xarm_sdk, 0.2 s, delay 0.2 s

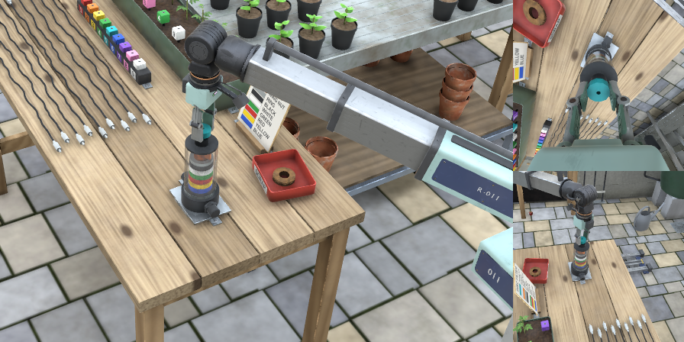R 518 -649 224, 0 0 -100, 86 50 0, 34. Base. Camera 1253 625 1421, -43 -61 -67, -85 52 7
arm.set_servo_cartesian([517.9, -648.7, 224.1, 180.0, -0.1, 120.2])
arm.set_gripper_position(302)
base.move(0.0, 0.0, 0.0)

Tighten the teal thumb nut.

arm.set_servo_cartesian([517.9, -648.7, 224.1, 180.0, -0.1, 58.5])
arm.set_gripper_position(218)
